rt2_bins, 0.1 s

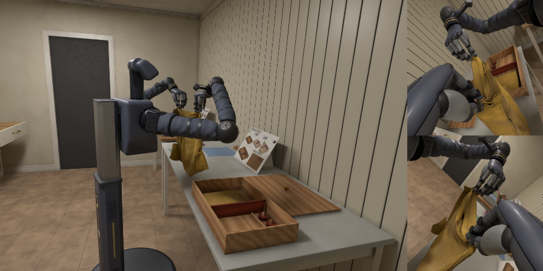R 352 -110 462, 2 34 -94, 4 94 34, 0, tips 12 42 124, 21 46 124, 1 51 127, -12 47 122, -28 49 109. L 351 95 462, 2 -34 -94, -4 94 -34, 0, tips 14 -38 125, 21 -50 126, 3 -47 125, -12 -47 122, -28 -49 109. Base. Camera -375 -1250 605, 55 81 -21, 83 -56 4

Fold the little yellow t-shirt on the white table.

0 127 128 128 128 128 128 255 128 128 128 128 128 128 128 128 128 128 128 128 128 128 128 127 128 128 128 127 127 255 128 128 128 128 128 128 128 128 128 128 128 128 128 128 128 128 128 128
